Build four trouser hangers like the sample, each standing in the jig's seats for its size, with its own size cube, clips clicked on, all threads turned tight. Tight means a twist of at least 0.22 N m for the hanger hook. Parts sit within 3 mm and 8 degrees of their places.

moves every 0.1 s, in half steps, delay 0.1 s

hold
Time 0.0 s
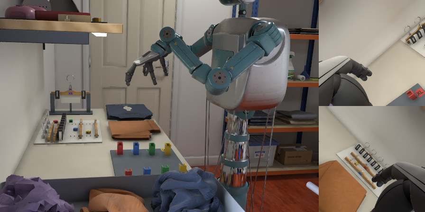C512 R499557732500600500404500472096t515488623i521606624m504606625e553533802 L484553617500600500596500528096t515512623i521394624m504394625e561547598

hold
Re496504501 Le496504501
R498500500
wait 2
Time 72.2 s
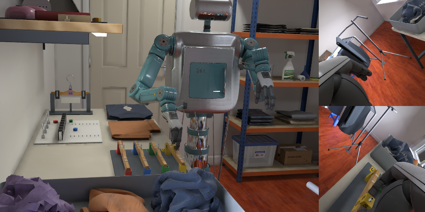C512 R522613592501600498523498403018t515524624i515571625m507543570e480576679 L613570611500600500485500599096t515512623i521394624m504394625e635569684

R498452500m500500502
R480430504
R451426512500502500500m500500502
R438444518500512500500
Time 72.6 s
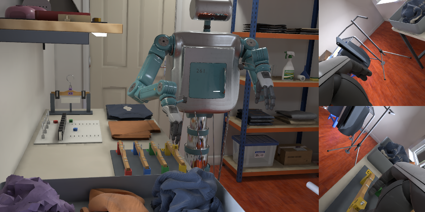C512 R520604592501600497523497403019t515523624i515572625m507543573e478574677 L613570611500600500485500599096t515512623i521394624m504394625e635569684

R446472519500526500500
R444496523502536500500
R427508529502540500500
R408514536502540500500
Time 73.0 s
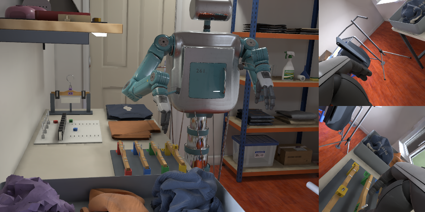C512 R508597596501600497507497400019t515523624i515572625m507543574e471573681 L613570611500600500485500599096t515512623i521394624m504394625e635569684

R398516541500538500500
R395514544500536500500
R395514548502534500500
R395514550502534500500
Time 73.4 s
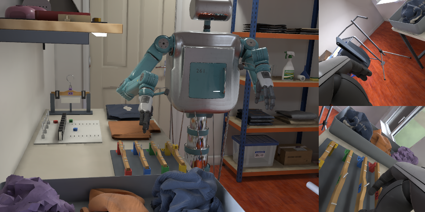C512 R488600605501600497480498402019t515523624i515572625m507543574e462574693 L613570611500600500485500599096t515512623i521394624m504394625e635569684

R398514553500534502500
R398514555500532502500
R401514559502530500500
R403514561502530500500
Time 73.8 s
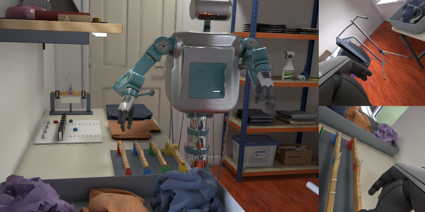C512 R466603616500600498457498410019t515523624i515572625m507543574e455573707 L613570611500600500485500599096t515512623i521394624m504394625e635569684

R405512564502530502500
R408512568500530502500
R410512572500530500500
R413514576502530500500
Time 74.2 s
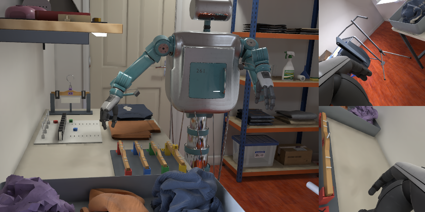C512 R446605629500600498439498421019t515523624i515572625m507543574e452571721 L613570611500600500485500599096t515512623i521394624m504394625e635569684

R417514577502530500500
R420512581502530502500
R422512584502530502500
R424514588500530500500
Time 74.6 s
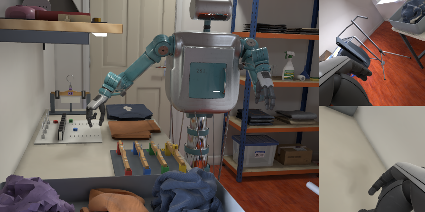C512 R429608646500600499423499436019t515523624i515572625m507543574e453571734 L613570611500600500485500599096t515512623i521394624m504394625e635569684

R429514590500530500500
R431514593502532502500
R435514595502532502500
R438514597502534500500e522496544
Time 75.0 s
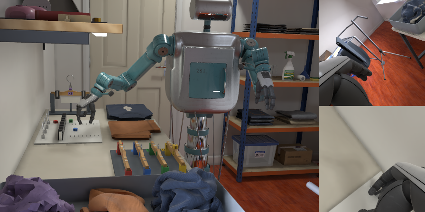C512 R414610665500600499411500454019t515523624i515572625m507543574e458571746 L613570611500600500485500599096t515512623i521394624m504394625e635569684

R440514596500536500500e519494538
R447514589500538500500
R459514574502538500500
R471514560502534500500
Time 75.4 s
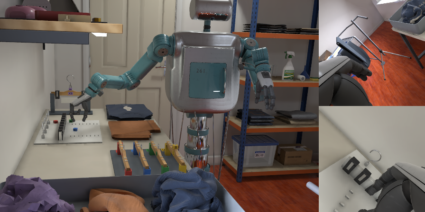C512 R401613684500600499402500479019t515523624i515572625m507543574e463571753 L613570611500600500485500599096t515512623i521394624m504394625e635569684

R477516555502528502500
R480526553502518502500
R477536545500508500500
R481536529500502500500
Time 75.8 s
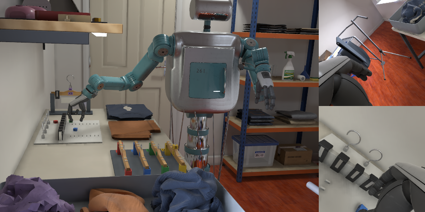C512 R396617697500600500400500499019t515523624i515572625m507543574e466572755 L613570611500600500485500599096t515512623i521394624m504394625e635569684

R490520513
hold
hold
hold
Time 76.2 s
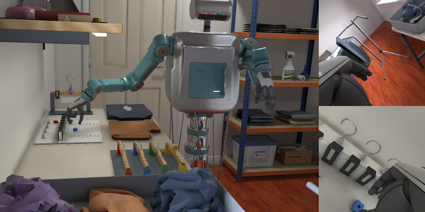C512 R393622701500600500400500500019t515523624i515572625m507543574e467573756 L613570611500600500485500599096t515512623i521394624m504394625e635569684

R502520500500502500500
R502538500
R502542500
R500534500
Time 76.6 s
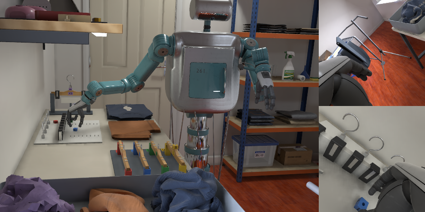C512 R394627701500600500400500500019t515523624i515572625m507543574e468574755 L613570611500600500485500599096t515512623i521394624m504394625e635569684

R500520500
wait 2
Rt500502500i500498500
Rt500504500i500495500
Rt500504500
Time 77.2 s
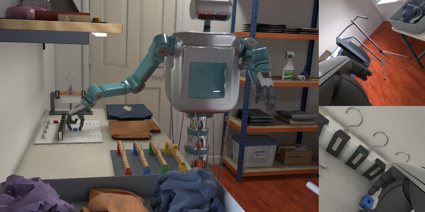C512 R394630701500600500400500500019t515523624i515571625m507543574e469575754 L613570611500600500485500599096t515512623i521394624m504394625e635569684

Rt500504500i500495500
Rt500503500i500495500
Rt500503500i500495500
Rt500503500i500495500
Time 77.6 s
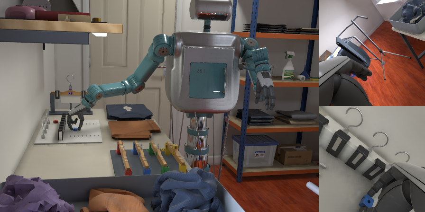C512 R394630701500600500400500500011t515528624i515566625m507543574e469575754 L613570611500600500485500599096t515512623i521394624m504394625e635569684

Rt500504500i501495500
Rt500501500
Rt500503499i501496499m500500499
R500496500t500506498i500494497m500500497
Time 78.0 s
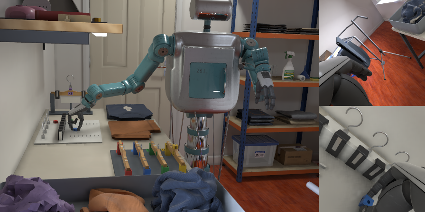C512 R394630701500600500400500500008t515530624i516562626m507543574e469575754 L613570611500600500485500599096t515512623i521394624m504394625e635569684

R502470498i500494498e491490509
R501440490t501508498i501493498m500500497e485484510
R504420469m500500497e475484497
R511418444t501507499m500500497e467488478
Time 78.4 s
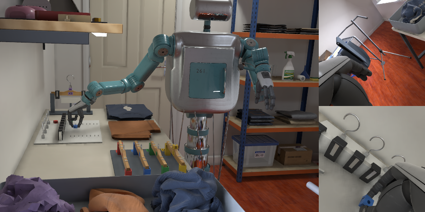C512 R394626700500600500400500500007t515530624i515561625m507543572e467574755 L613570611500600500485500599096t515512623i521394624m504394625e635569684

R522436421500498500500m500500497e465498460
R532460405500496500500e469504447
R540478398500494500500m500500497
R543486396500494500500
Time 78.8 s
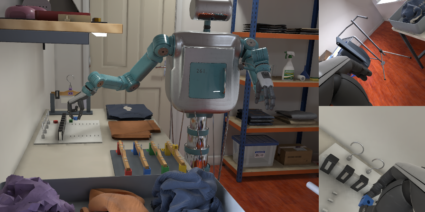C512 R398611685500600500400500499007t515530624i516561625m507543568e461573748 L613570611500600500485500599096t515512623i521394624m504394625e635569684

R547492397500496500500
R549492397500496500500m500501498
R554492400500496500500e486504425
R558492404500496500500
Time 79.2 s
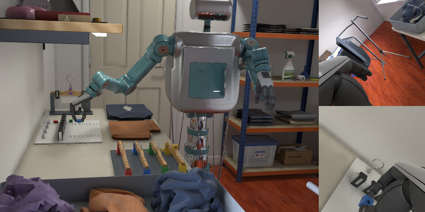C512 R408609663499600500400499496007t515530624i516561625m507544565e457575732 L613570611500600500485500599096t515512623i521394624m504394625e635569684

R563492407500496498500
R567494409500496498500
R571492410498494500500
R574492414
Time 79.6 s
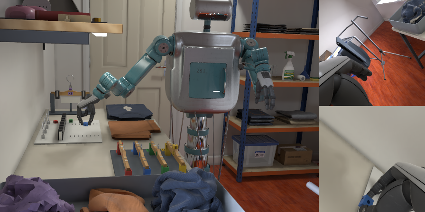C512 R421607644500600500400500493007t515530624i516561625m507544564e457576716 L613570611500600500485500599096t515512623i521394624m504394625e635569684

R576492418500496500500
R579494419500496500500e528498422
R583492421500494498500
R583492423
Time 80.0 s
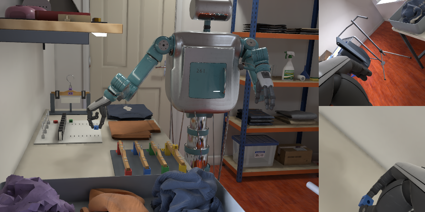C512 R436605626499600500401499490007t515530624i516561625m507544564e462577699 L613570611500600500485500599096t515512623i521394624m504394625e635569684

R585492425500496500500
R587492426498494500500
R588490428498494500500
R588490430500494498500
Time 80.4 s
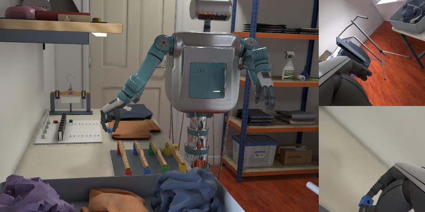C512 R454604610499600500401499487007t515530624i516561625m507544564e472575684 L613570611500600500485500599096t515512623i521394624m504394625e635569684

R590490430500494498500
R590490432498494500500
R590494434498494500500
R587500439500494500500
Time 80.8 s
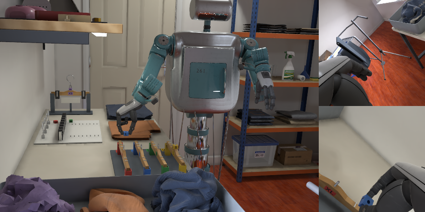C512 R470602597500600500401500483007t515530624i516561625m507544564e486571670 L613570611500600500485500599096t515512623i521394624m504394625e635569684

R568518449500494500500
R544530464
R518524482
R505510495
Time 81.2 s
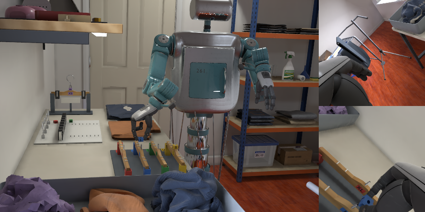C512 R487605585499600500402499479007t515530624i516561625m507544564e497565662 L613570611500600500485500599096t515512623i521394624m504394625e635569684

R500502500
hold
hold
R498500500500502500500
R496502501502504498500
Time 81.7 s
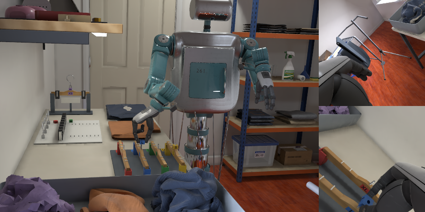C512 R487606584499600500402499479007t515530624i516561625m507544564e498565661 L613570611500600500485500599096t515512623i521394624m504394625e635569684

R498504498
R500508500
R500512500
R498512500
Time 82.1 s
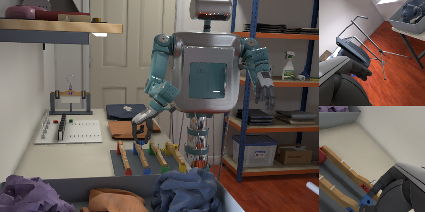C512 R487607584500600501402500481007t515530624i516561625m507544564e499564661 L613570611500600500485500599096t515512623i521394624m504394625e635569684

R500512500
R500512500
R500512500
R500512500t502507498i500494498
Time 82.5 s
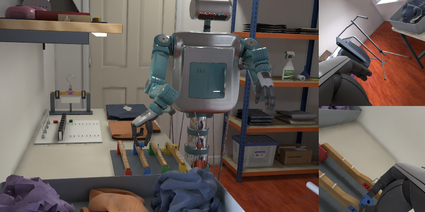C512 R487610584500600501402500481007t515530624i516561625m507544564e499564661 L613570611500600500485500599096t515512623i521394624m504394625e635569684

R500512500
R500512500
R500508500
R500504500
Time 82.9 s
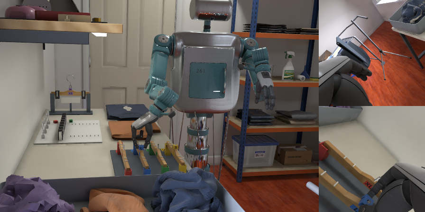C512 R487612584500600501402500481007t517531624i515561625m507544564e499565661 L613570611500600500485500599096t515512623i521394624m504394625e635569684

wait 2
Rt500503499i500497499
Rt500499500i500499500
Ri500501500
Rt500499500i500502500
Rt500498500i500503500
Rt500497500i500503500
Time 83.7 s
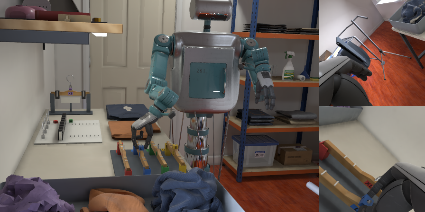C512 R487612584500600501402500481010t517529624i515563625m507544564e499565661 L613570611500600500485500599096t515512623i521394624m504394625e635569684

Rt500493500i500507500m500499503
Rt499495500i500507500m500499505
Rm499500506
Rm499500506
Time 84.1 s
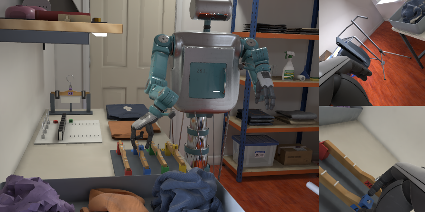C512 R487612584500600501402500481018t516523624i515570625m507543568e499565661 L613570611500600500485500599096t515512623i521394624m504394625e635569684

Rm500500505
hold
R500484502m500500502
R499452504
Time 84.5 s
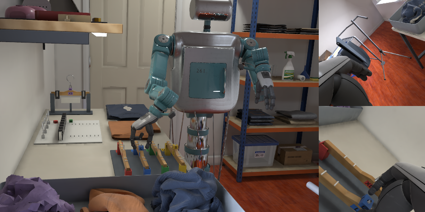C512 R487612584500600501402500481020t516523624i515572625m507543573e499565661 L613570611500600500485500599096t515512623i521394624m504394625e635569684

R486434516500504500500e472500504
R466438535500510500500
R447462555502516502500
R434490571502524502500
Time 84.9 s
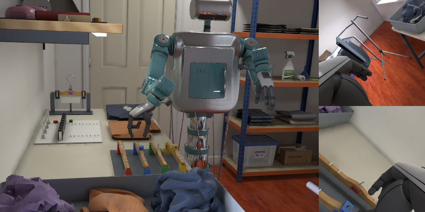C512 R482600589500600500401500485020t516522624i515572625m506543574e494565662 L613570611500600500485500599096t515512623i521394624m504394625e635569684

R425508578502528504500
R419514577502526504500e468538552
R413514574502522504500e482540553
R411514574502522504500e484534550
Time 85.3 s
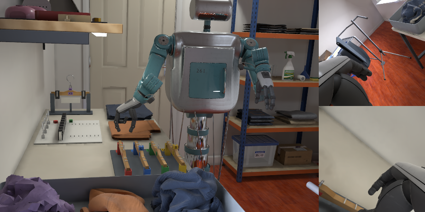C512 R467601605498600501400498503020t516522624i515572625m506543574e486573672 L613570611500600500485500599096t515512623i521394624m504394625e635569684

R408512572502520504500e474526550
R406510568501518504500e462516549
R406510568501518504500e456512548
R408510568502516504500e454508548
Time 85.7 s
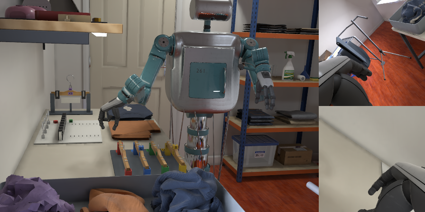C512 R447604620497600502402496517020t516522624i515572625m506543574e480578683 L613570611500600500485500599096t515512623i521394624m504394625e635569684

R408510568502514502500
R408508570500514502500
R410508572500514502500
R413508576500514502500
